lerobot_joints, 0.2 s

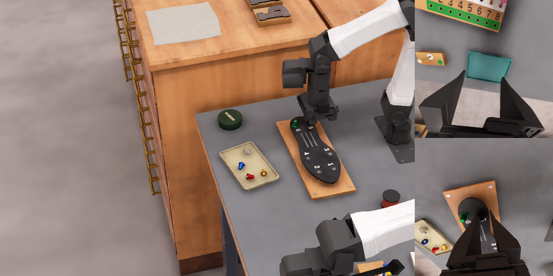R joints -9 -9 128 60 90 -102, 283 -379 833, 0 0 -100, -100 -5 0, 25. L joints 0 24 78 77 88 2, 396 294 889, 1 -4 -100, -4 100 -4, 75. Camera 725 1032 2048, -8 -75 -66, -99 16 -6
{"right_j1.pos": -9.0, "right_j2.pos": -8.7, "right_j3.pos": 128.2, "right_j4.pos": 60.2, "right_j5.pos": 90.1, "right_j6.pos": -102.1, "right_grip.pos": 33, "left_j1.pos": -0.5, "left_j2.pos": 23.9, "left_j3.pos": 78.4, "left_j4.pos": 77.5, "left_j5.pos": 87.7, "left_j6.pos": 1.9, "left_grip.pos": 100}

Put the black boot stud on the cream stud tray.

{"right_j1.pos": -8.7, "right_j2.pos": -4.1, "right_j3.pos": 124.1, "right_j4.pos": 59.7, "right_j5.pos": 90.1, "right_j6.pos": -78.1, "right_grip.pos": 33, "left_j1.pos": -0.5, "left_j2.pos": 23.9, "left_j3.pos": 78.4, "left_j4.pos": 77.5, "left_j5.pos": 87.7, "left_j6.pos": 1.9, "left_grip.pos": 100}
